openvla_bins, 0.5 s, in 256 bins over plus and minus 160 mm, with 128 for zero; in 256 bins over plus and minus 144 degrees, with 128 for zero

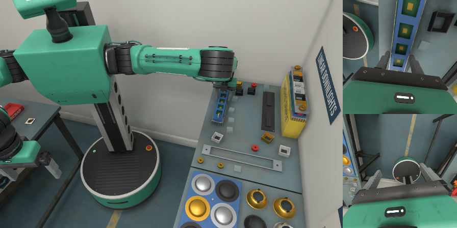R -369 164 592, 6 69 72, -100 6 2, 110. L 275 -90 1167, 6 69 72, 95 18 -25, 56. Base. Camera 1633, -6 -69 -72

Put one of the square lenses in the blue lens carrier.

128 128 128 128 128 128 255 134 126 107 127 116 115 106 128 128 128
